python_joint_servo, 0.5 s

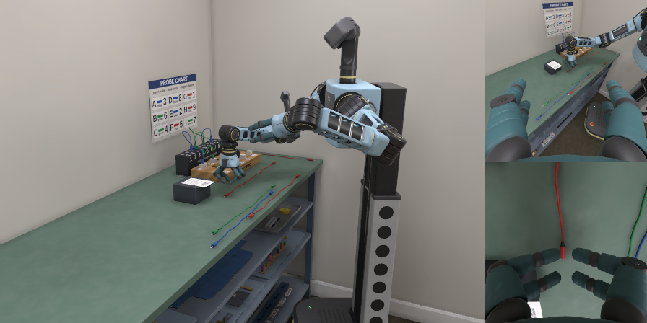R joints 47 8 -51 73 40 -100 -110, 513 -47 52, 0 0 -100, -91 42 0, 13, tips 19 -14 109, 19 15 109, -19 15 109, -19 -15 109. L joints 139 106 -111 82 -37 103 -160, 361 462 392, 31 -86 -40, -94 -34 0, 112, tips 19 66 131, 19 -66 131, -19 -66 131, -19 66 131. Torso joints 773. Base. Camera 443 1759 685, 1 -96 -28, -100 -1 0
right.servo_j([0.826, 0.135, -0.886, 1.280, 0.691, -1.750, -1.919])
right.gripper.move(0.013)
right.move_thumb(0.019, -0.014, 0.109)
right.move_index(0.019, 0.015, 0.109)
right.move_middle(-0.019, 0.015, 0.109)
right.move_ring(-0.019, -0.015, 0.109)
left.servo_j([2.422, 1.847, -1.941, 1.437, -0.649, 1.802, -2.791])
left.gripper.move(0.112)
left.move_thumb(0.019, 0.066, 0.131)
left.move_index(0.019, -0.066, 0.131)
left.move_middle(-0.019, -0.066, 0.131)
left.move_ring(-0.019, 0.066, 0.131)
torso.move(0.773)
base.move(0.000, 0.000, 0.000)

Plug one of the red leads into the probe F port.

right.servo_j([0.777, 0.144, -0.911, 1.183, 0.664, -1.622, -1.964])
right.gripper.move(0.003)
right.move_thumb(0.019, -0.012, 0.107)
right.move_index(0.019, 0.010, 0.106)
right.move_middle(-0.019, 0.010, 0.106)
right.move_ring(-0.019, -0.010, 0.106)
left.servo_j([2.422, 1.847, -1.942, 1.436, -0.649, 1.802, -2.791])
